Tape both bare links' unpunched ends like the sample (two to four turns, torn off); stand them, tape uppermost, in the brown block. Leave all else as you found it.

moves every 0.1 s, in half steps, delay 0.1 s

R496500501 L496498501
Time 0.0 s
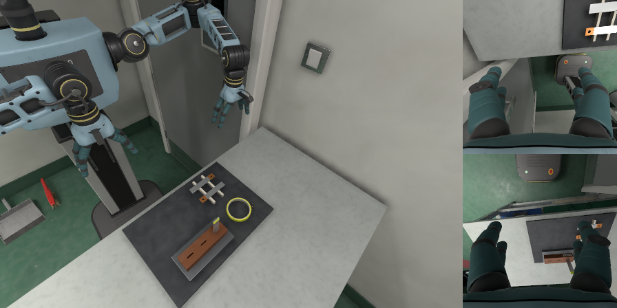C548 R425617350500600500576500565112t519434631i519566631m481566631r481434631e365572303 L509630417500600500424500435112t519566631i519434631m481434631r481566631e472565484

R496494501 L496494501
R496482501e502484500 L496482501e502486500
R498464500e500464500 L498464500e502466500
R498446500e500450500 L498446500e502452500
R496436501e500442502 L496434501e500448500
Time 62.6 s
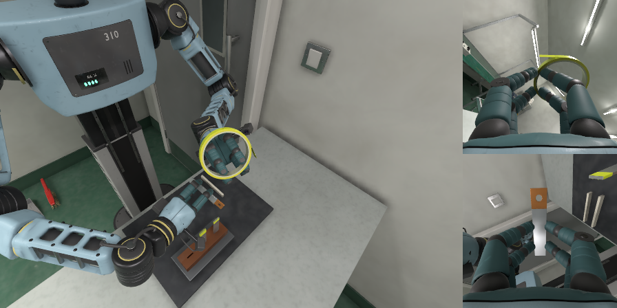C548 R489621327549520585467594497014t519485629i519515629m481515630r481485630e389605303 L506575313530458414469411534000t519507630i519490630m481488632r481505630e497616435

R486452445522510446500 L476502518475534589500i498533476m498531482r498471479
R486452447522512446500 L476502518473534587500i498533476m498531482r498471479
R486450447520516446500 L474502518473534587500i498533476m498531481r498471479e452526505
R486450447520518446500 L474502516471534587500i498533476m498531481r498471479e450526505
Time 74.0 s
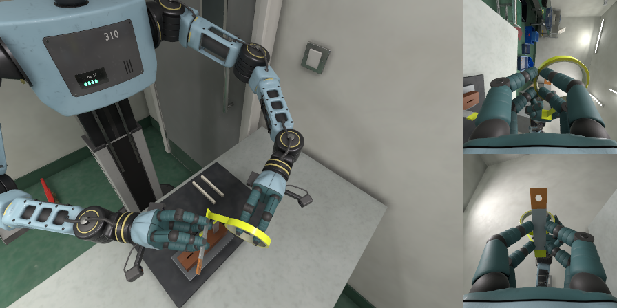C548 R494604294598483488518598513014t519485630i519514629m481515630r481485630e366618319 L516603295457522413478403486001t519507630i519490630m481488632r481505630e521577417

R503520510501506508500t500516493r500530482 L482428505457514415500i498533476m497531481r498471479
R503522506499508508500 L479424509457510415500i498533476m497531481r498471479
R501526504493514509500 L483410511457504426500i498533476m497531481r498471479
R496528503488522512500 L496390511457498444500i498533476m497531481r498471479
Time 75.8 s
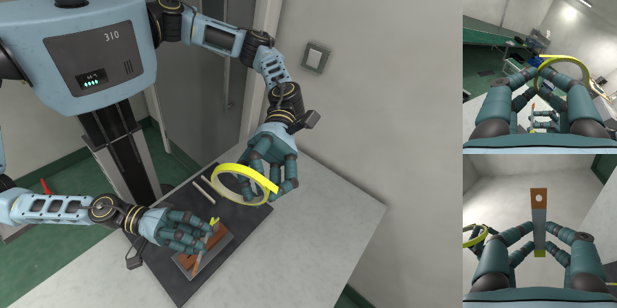C548 R494613295596493472508600502014t519484630i519514629m481514630r481485630e365619319 L516571297467508406418448524001t519507630i519490630m481488632r481505630e524572425

Li498533476m498531481r498471479
Li498533476m498531481r498471479
Li498533476m498531481r498471479
L498498502500502498500i498533476m498531481r498471479
R498500502506500499500 L497506507501504496500i498533476m498531481r498471479
R496504503516500502500 L498518514505508493500i498533476m498531481r498471479
R495512505533500505500 L500540526510514486500i498533476m498531481r498471479
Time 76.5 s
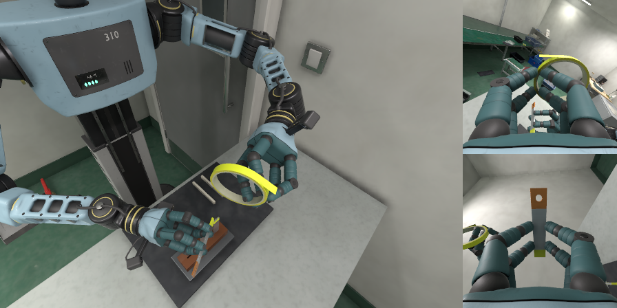C548 R494613295596494472508600506014t519484630i519514629m481514630r481485630e365618319 L516572298466509407418449525001t519507630i519490630m481488632r481505630e524572425

R493518507550500509500 L502560538515522478500i498533476m498531481r498471479
R491526509565502513500 L503580550522528472500i498533476m498531481r498471479
R488530512571508518500 L505594558529532467500i498533476m498531481r498471479e503488508
R481532511572514522500 L505602564535532466500i498533476m498531481r498471479e505478503
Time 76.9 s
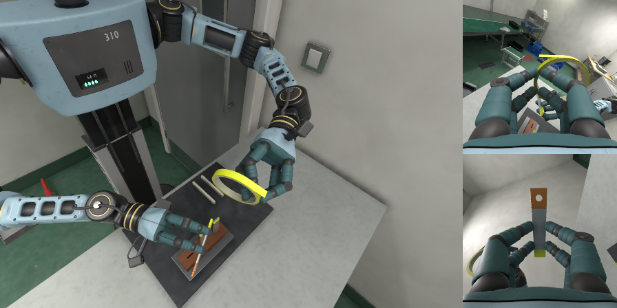C548 R493617296595510471502592539014t519484630i519514629m481514630r481485630e364613311 L516585305455526414415458532001t519507630i519490630m481488632r481505630e524572427

R477532511566520524500 L505604564540528468500i498533476m498531481r498471479
R473530512557526528500 L507606564546520469500i498533476m498531481r498471479
R472530514549530529500e518504501 L509606561550512470500i498533476m498531481r498471479
R468528515543536528500e522516513 L509604559552504472500i498533476m498531481r498471479
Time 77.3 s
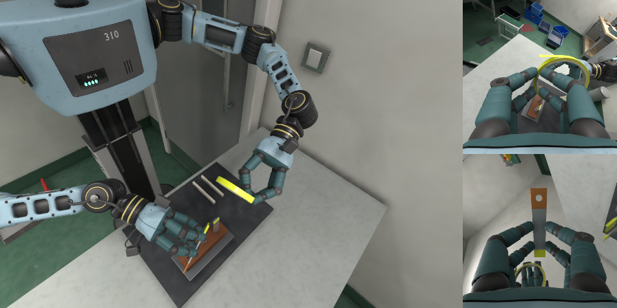C548 R489624297587536466498571570014t519484630i519514629m481514630r481485630e365610307 L518605316452554431412466534001t519507630i519490630m481488632r481505630e525568428

R464526514536540525500e526526522 L509604559555496474500i498533476m498531481r498471479
R463526512527544518500 L509604557555484478500i498533476m498531481r498471479
R463526510520548513500 L509602557554474480500i498533476m498531481r498471479
R465526507514550502500 L508598555550462484500i498533476m498531481r498471479
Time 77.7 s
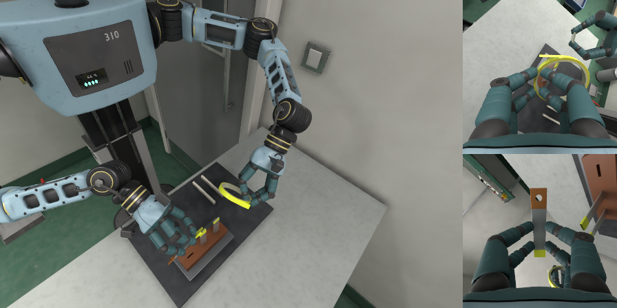C548 R483629299572553455509557582014t519484630i519514629m481514630r481485630e369615312 L520624326465580450406470517001t519507630i519490630m481488632r481505630e525564428

R467524509509550493500 L506594556549454489500i498533476m498531481r498471479
R469524509506550483500 L504590554545446493500i498533476m498531481r498471479
R473524510504546475500 L502586552544438497500i498533476m498531481r498471479
R479526509505542467500 L501578548540432498500i498533476m498531481r498471479e494488473
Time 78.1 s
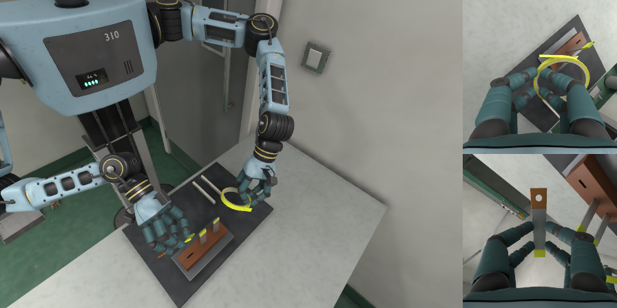C548 R477634300560552439537550578014t519484630i519514629m481514630r481485630e370621322 L522641336482593467405474480001t519507630i519490630m481488632r481505630e525562426

R487528510506536461500e494516539 L499574547538428500500i498533476m498531481r498471479e493492465
R495530509510528456500e489518550 L499566545536424501500i498533476m498531481r498471479
R503532508511522454500 L497562545536420501500i498533476m498531481r498471479
R511536506515516453500 L495558545536418499500i498533476m498531481r498471479
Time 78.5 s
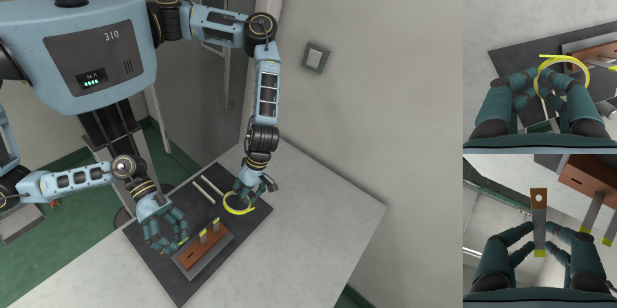C548 R476639301559540430562533571014t519484630i519514629m481514630r481485630e368624331 L522653344492598483425483436001t519507630i519490630m481488632r481505630e524561420

R519536507517512451500 L494554543534418497500i498533476m498531481r498471479
R525536506520506457500 L495546537530426496500i498533476m498531481r498471479
R527532506519502463500 L495536531524438496500t501481490i498533476m498531481r498471479
R523524505514500474500 L495522521516456498500i498533476m498531481r498471479e494520487
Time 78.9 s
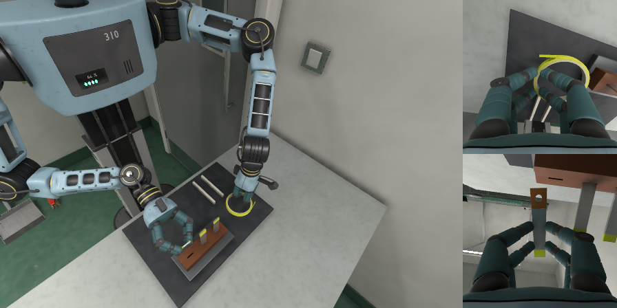C548 R481645302565532431571508570014t519484630i519514629m481514630r481485630e368626337 L522662351498600500461499408000t519507630i519490630m481488632r481505630e522563415

R515516504510500482500 L494514515512472498500i498533476m498531481r498471479e495520497
Rt500516494m500471483r500531481 L497506509i498533476m498531481r498471479e498514500
Li498533476m498531481r498471479e498506498
Li498533476m498531481r498471479
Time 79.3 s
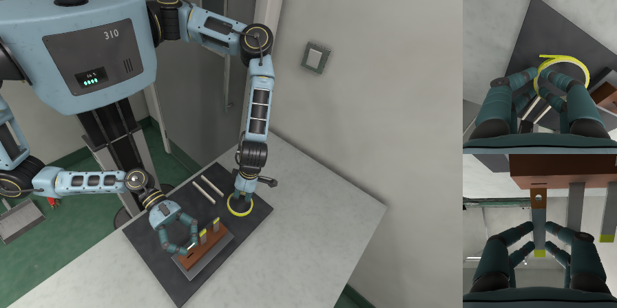C548 R483647303567529432572500570014t519484630i519514629m481514630r481485630e369626338 L521664353498600505472504404000t518507630i519490630m481488632r481505630e522566414

R498498500500498500500 Li498533476m498531481r498471479
Li498533476m498531481r498471479
Li498533476m498531481r498471479
Li498533476m498531481r498471479
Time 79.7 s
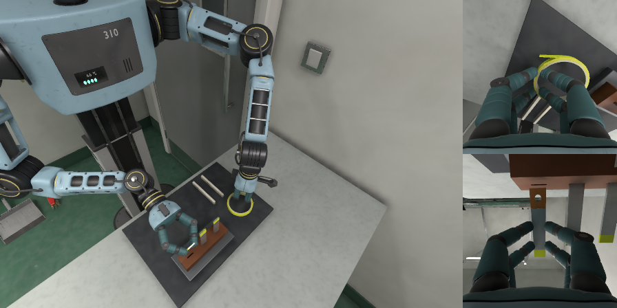C548 R483647302567529432571500570014t519484630i519514629m481514630r481485630e369625338 L521664353498600505472504404000t518507630i519490630m481488632r481505630e522566414

R498498502497500496500 L498502502i498533476m498531481r498471479
R496498503493500491500 L498504502500498500500i498533476m498531481r498471479
R496500503488498486500 L496508503i498533476m498531481r498471479
R495500505483498480500 L496510501i498533476m498531481r498471479
R495500505481496479500 L498514500i498533476m498531481r498471479
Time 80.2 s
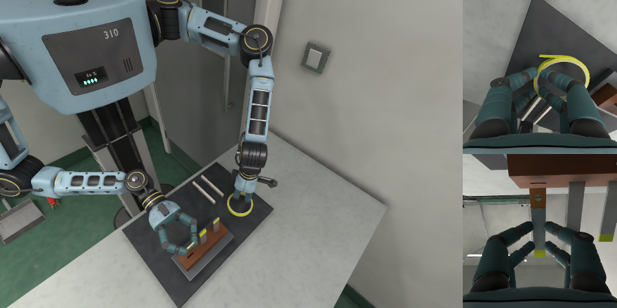C548 R483647303569522431571499571014t519484630i519514629m481514630r481485630e368625338 L521665353498600505473504404000t518507630i519490630m481488632r481505630e521566414

R493500507481496479500 L498514500i498533476m498531481r498471479
R493502505481498481500 L498520500i498533476m498531481r498471479
R495504505483498482500 L498526502i498533476m498531481r498471479
R495504505 L498530502i498533476m498531481r498471479
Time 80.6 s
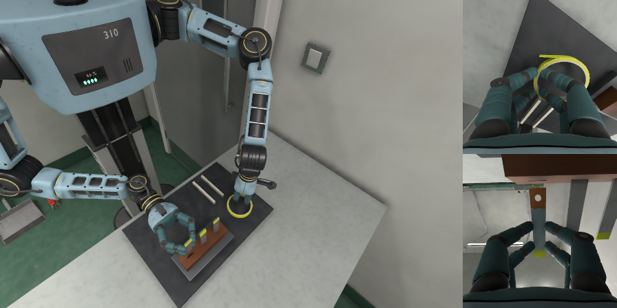C548 R482647303572505431569499572014t519484630i519514629m481514630r481485630e368625338 L521668353498600505473504404000t518507630i519490630m481488632r481505630e521569413

R497506505495500493500 L498528502i498533476m498531481r498471479
R498506502497500496500 L498522500i498533476m498531481r498471479
R498504500 L496516501i498533476m498531481r498471479
R498502500 L498508500i498533476m498531481r498471479
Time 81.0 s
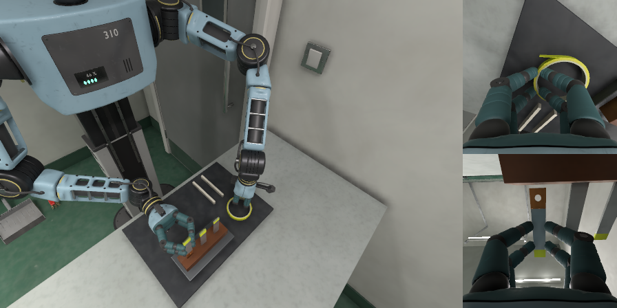C548 R482648304572500431569498572014t519484630i519514629m481514630r481485630e369625337 L521673353498600505473504404000t518507630i519490630m481488632r481505630e520572411

Li498533476m498531481r498471479
Li498533476m498531481r498471479
Li498533476m498531481r498471479
Li498533476m498531481r498471479
Li498533476m498531481r498471479
Rt500517493i500473485 Li498533476m498531481r498471479
R496500501 Li498533476m498531481r498471479
R496504501 Li498533476m498531481r498471479
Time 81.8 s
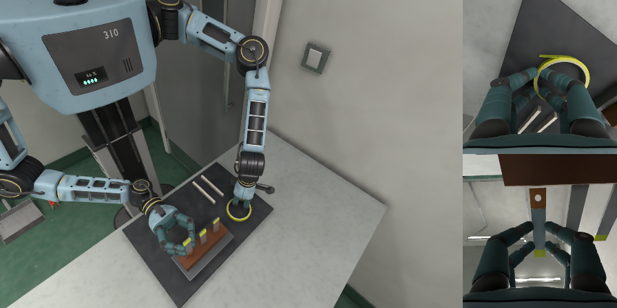C548 R482648304572500431569498572014t519484630i519514629m481514630r481485630e369625337 L521674353498600505473504404000t518507630i519490630m481488632r481505630e520572411

R496506501 Li498533476m498531481r498471479
R498506502 Li498533476m498531481r498471479
R498506502 Li498533476m498531481r498471479
Li498533476m498531481r498471479
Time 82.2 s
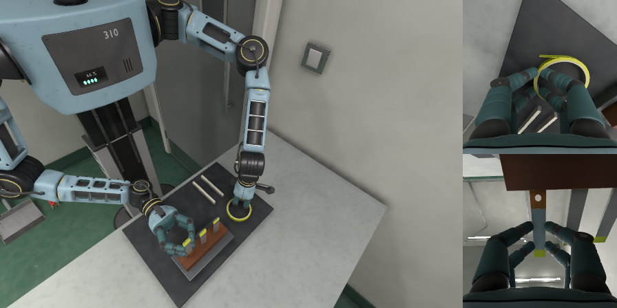C548 R481650304572499431569498572014t518484630i519514629m481514630r481485630e369625337 L521674353498600505473504404000t518507630i519490630m481488632r481505630e520572411

R498502500 Li498533476m498531481r498471479
Li498533476m497531481r498471479
Li498533476m497531481r498471479
Li498533476m497531481r498471479
Li498533476m497531481r498471479
R498502502 Li498533476m497531481r498471479
R498506502 Li498533476m497531481r498471479
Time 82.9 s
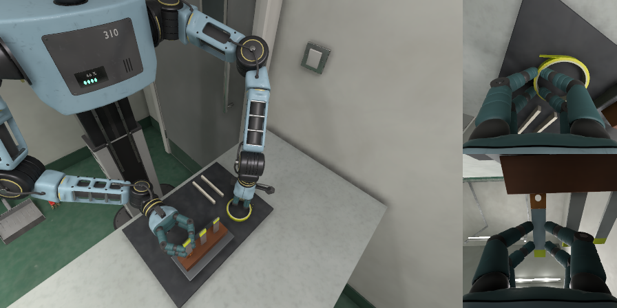C548 R481650304572500431569498572014t518484630i519514629m481514630r481485630e369625337 L521674353498600505473504404000t518507630i519490630m481488632r481505630e520572411

R498512502 Li498533476m497531481r498471479
R498516500 Li498533476m497531481r498471479
R498518500 Li498533476m497531481r498471479
R498518500 Li498533476m497531481r498471479
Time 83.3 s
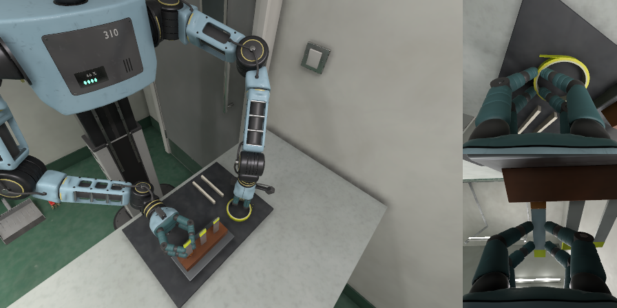C548 R481653304572499431569498572014t518484630i519514629m481514630r481485630e370625337 L521674353498600505473504404000t518507630i519490630m481488632r481505630e520572411

R498514502 Li498533476m497531481r498471479
Li498533476m497531481r498471479
R498504500 Li498533476m497531481r498471479
Li498533476m497531481r498471479
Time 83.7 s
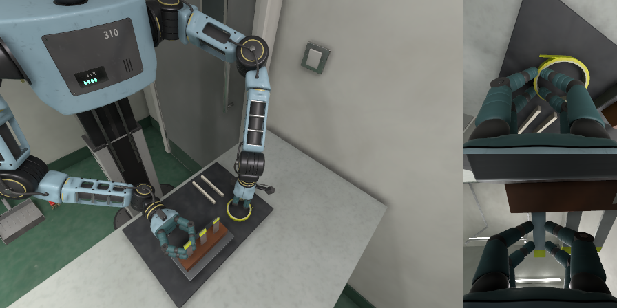C548 R482655304572499431569498572014t518484630i519514629m481514630r481485630e371625337 L521674353498600505473504404000t518507630i519490630m481488632r481505630e520572411

Li498533476m497531481r498471479
Li498533476m497531481r498471479
Li498533476m497531481r498471479
Rt500513495i500479490m500478489r500525487 Lt501485492i498526483m498525487r498477485
Rt500505498i500493497m500492497r500509496 Lt500495498i499510496m499509497r499492496
Rt500499500i500501500m500501500r500499500 Lt500501500i500499500m500499500r500501500
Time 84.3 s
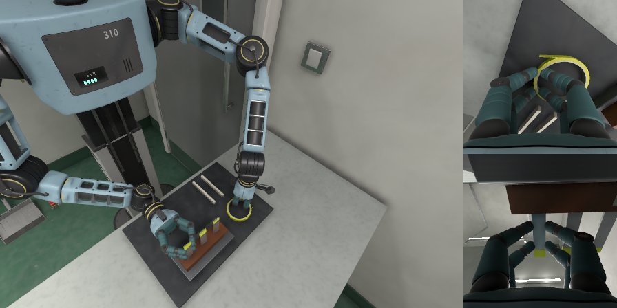C548 R482655304572500431569498572015t519484630i519514629m481515630r481484630e371625337 L521674353498600505473504404001t518507630i519489630m481488632r481506630e520572411

Rt500497500i500503500m500503500r500497500 Lt500503500i500497500m500497500r500503500
Rt500495500i500504500m500504500r500495500 Lt500505500i500496500m500495500r500504500
Rt500492501i500508501m500509501r500492501 Lt500513500i500488500m500490499r500514500
Ri500508501 Lt501513500i500488500m500492499r500514500
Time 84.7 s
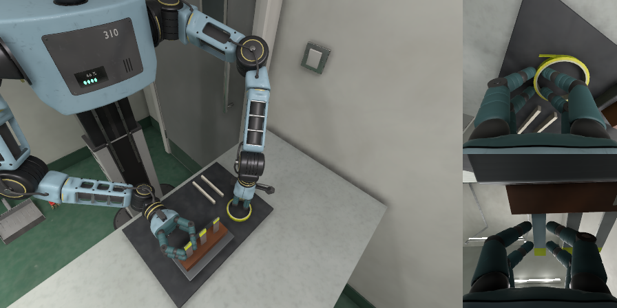C548 R482655304572500431569498572025t519478630i519519630m481520630r481479630e371625337 L521674353498600505473504404014t518514630i519484631m481482632r481512631e520572411

Lt501508500i500495500m500496499r500510500
Lr500504500
Ri500502501 Lt500499501m500501500
R496498503
R493496507r500499500 L498492502
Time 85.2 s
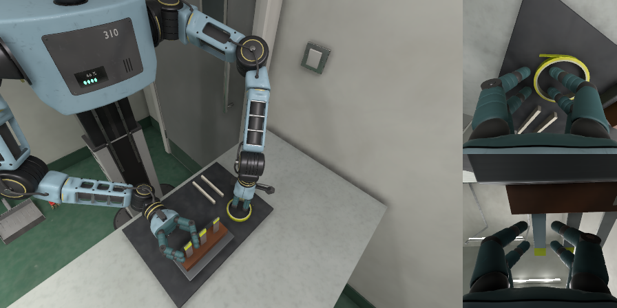C548 R482655304572500431569498572035t519474631i519525631m481525631r481475631e371625337 L521674353498600505473504404027t519521631i519478631m481478631r481521631e520572411

R484492515 L498484502
R470484529 L498470502
R457474539 L498456500500498500500
R455460537504500497500 L497444494499488508500
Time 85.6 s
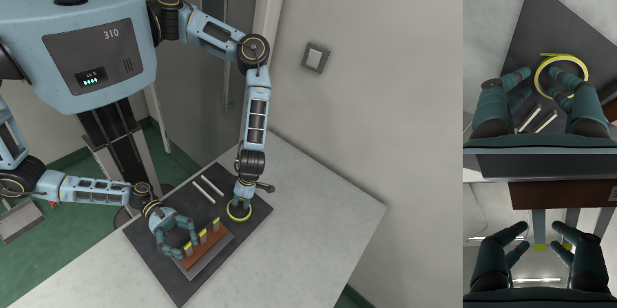C548 R478653307572500431569498572036t519474631i519526631m481525631r481474631e366625339 L521671353498600505473504404026t519521631i519478631m481479631r481521631e521569413

R455448527507502495500 L495440491499474518500
R459440510507502495500 L494440487497462535500
R457440496507502495500 L495442491495460547500
R455452480502502498500 L499444506485488549500
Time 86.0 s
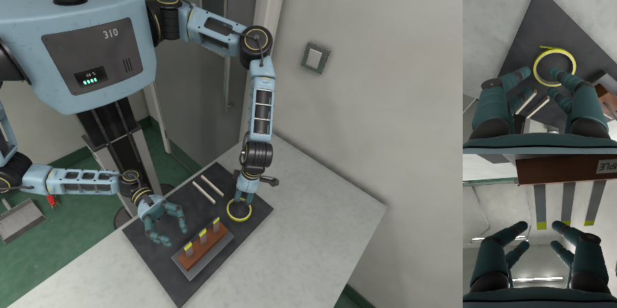C548 R471645311572502431569494572036t519474631i519526631m481525631r481474631e357623339 L520661352485599502488500401026t519521631i519478631m481479631r481521631e522568417

R453468471498500498500 L504448526477520538500
R454480464492500501500 L514458538482540505500
R458488466492498503500 L522468539494542475500
R465494471492500503500 L525476529505526455500
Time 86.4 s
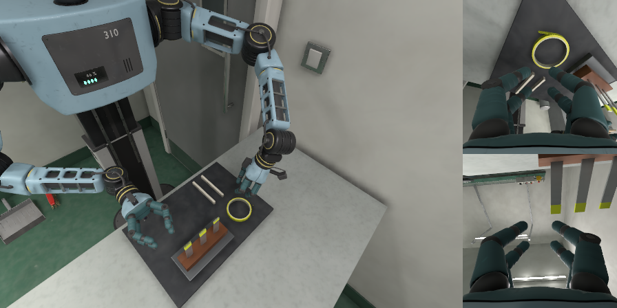C548 R463639306572501431569495572036t519474631i519526631m481525631r481474631e349619335 L522653356469595495480489403026t519521631i519478631m481479631r481521631e525566426

R472496478 L523482517513510452500
R482498485496500501500 L515486508512498462500
R488498490 L510488502510496472500
hold
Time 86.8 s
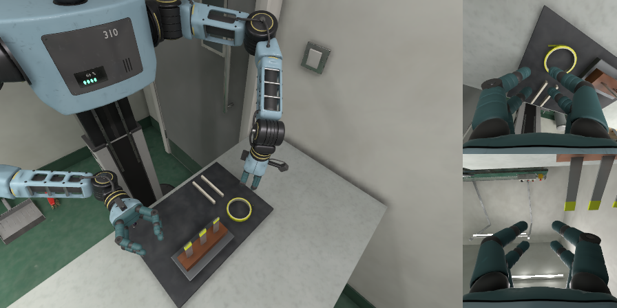C548 R459639302573500431569498573036t519474631i519526631m481525631r481474631e346617332 L526650359494600503472501404026t519521631i519479631m481479631r481521631e525560425

hold
hold
hold
hold
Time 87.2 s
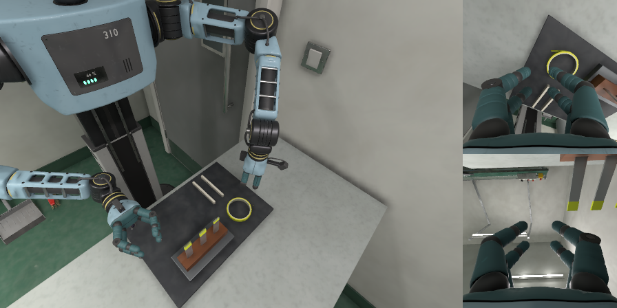C548 R459639301573500431569498573036t519474631i519526631m481525631r481474631e345617332 L527649359498600504472504404026t519521631i519479631m481479631r481521631e525559424

hold
hold
hold
hold
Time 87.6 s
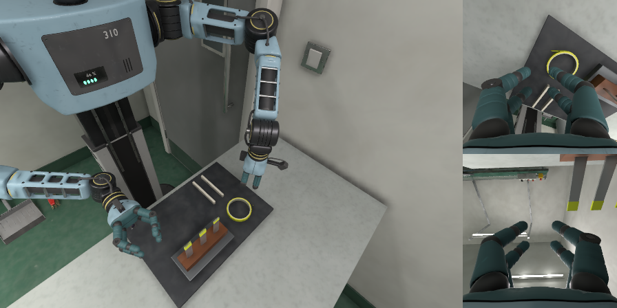C548 R459639301573500431569498573036t519474631i519526631m481525631r481474631e345617332 L526649359498600504472504404026t519521631i519479631m481479631r481521631e525559424

hold
hold
hold
hold
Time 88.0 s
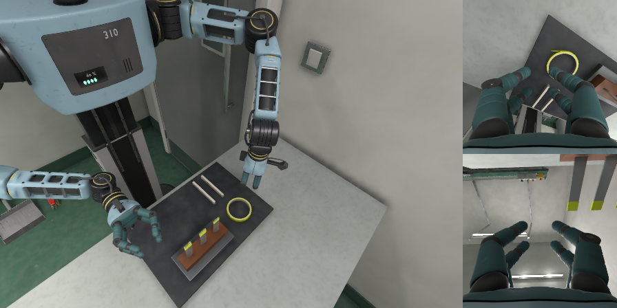C548 R459639301573500431569498573036t519474631i519526631m481525631r481474631e345617332 L526649359498600504472504404026t519521631i519479631m481479631r481521631e525559424

done
